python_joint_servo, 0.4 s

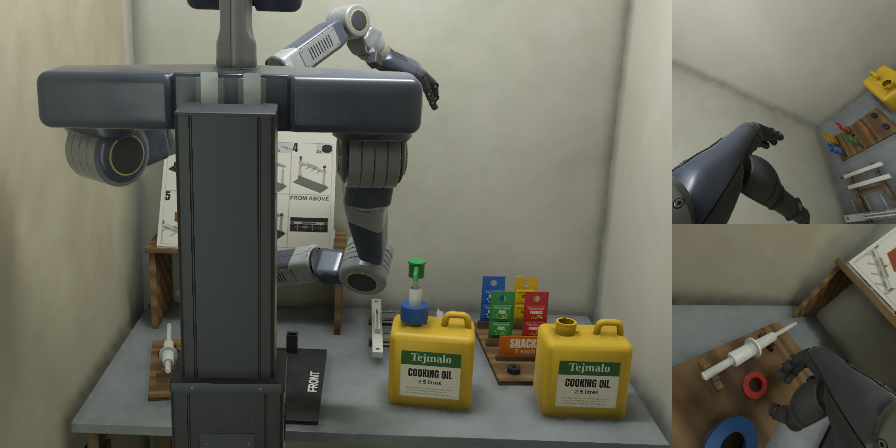R joints -3 37 -74 58 9 -45 48, 482 106 56, 0 0 -100, 88 47 0, 36, tips 15 21 125, 26 72 127, 7 73 126, -10 40 64, -21 39 58. L joints -43 101 -13 15 26 -67 -40, 560 -318 582, 36 -10 -93, -14 98 -16, 96, tips 15 12 123, 21 -106 124, 4 -106 125, -13 -107 122, -28 -104 102. Torso joints 697. Base. Camera -1290 -114 859, 96 -3 -28, -2 -100 2
right.servo_j([-0.045, 0.642, -1.296, 1.016, 0.158, -0.781, 0.837])
right.gripper.move(0.036)
right.move_thumb(0.015, 0.021, 0.125)
right.move_index(0.026, 0.072, 0.127)
right.move_middle(0.007, 0.073, 0.126)
right.move_ring(-0.010, 0.040, 0.064)
right.move_little(-0.021, 0.039, 0.058)
left.servo_j([-0.747, 1.761, -0.223, 0.265, 0.449, -1.169, -0.700])
left.gripper.move(0.096)
left.move_thumb(0.015, 0.012, 0.123)
left.move_index(0.021, -0.106, 0.124)
left.move_middle(0.004, -0.106, 0.125)
left.move_ring(-0.013, -0.107, 0.122)
left.move_little(-0.028, -0.104, 0.102)
torso.move(0.697)
base.move(0.000, 0.000, 0.000)

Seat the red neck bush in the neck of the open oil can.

right.servo_j([-0.139, 0.640, -1.221, 1.071, 0.031, -0.978, 1.074])
right.gripper.move(0.054)
right.move_thumb(0.015, 0.012, 0.124)
right.move_index(0.024, 0.082, 0.125)
right.move_middle(0.006, 0.081, 0.125)
right.move_ring(-0.010, 0.040, 0.066)
right.move_little(-0.021, 0.039, 0.060)
left.servo_j([-0.746, 1.760, -0.223, 0.267, 0.448, -1.170, -0.700])
